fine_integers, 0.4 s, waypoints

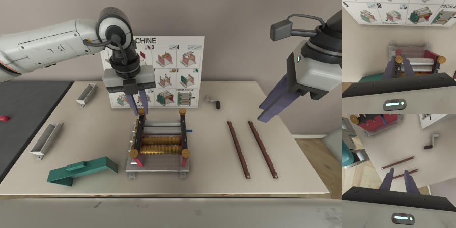R 360 -269 218, 0 -1 -100, 88 -48 0, 37. L 425 110 142, 0 0 -100, 17 -98 0, 24. Base. Head 0 53. Camera 144 0 494, 60 0 -80, 0 -100 0
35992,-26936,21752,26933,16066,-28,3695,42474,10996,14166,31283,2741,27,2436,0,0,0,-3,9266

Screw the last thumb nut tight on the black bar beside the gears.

35981,-26958,21757,26936,16065,-20,3695,42475,10996,14266,29379,-11069,14,0,-12,2,-2,-19,9260
